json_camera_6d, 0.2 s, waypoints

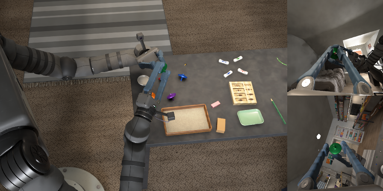R 68 -91 1163, 37 -89 28, 41 42 81, 43. L 53 -119 1182, 23 24 -94, -84 54 -7, 15. Camera 1235, 1 -56 -83
{"right": {"position": [0.068, -0.091, 1.163], "rotation": [0.833, 0.184, -0.522, 0.412, 0.425, 0.806], "gripper": 0.043}, "left": {"position": [0.053, -0.119, 1.182], "rotation": [-0.491, -0.809, -0.322, -0.840, 0.538, -0.071], "gripper": 0.015}}

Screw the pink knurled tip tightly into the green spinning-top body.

{"right": {"position": [0.068, -0.091, 1.163], "rotation": [0.833, 0.172, -0.526, 0.422, 0.420, 0.804], "gripper": 0.033}, "left": {"position": [0.048, -0.124, 1.188], "rotation": [-0.487, -0.809, -0.330, -0.841, 0.536, -0.071], "gripper": 0.015}}
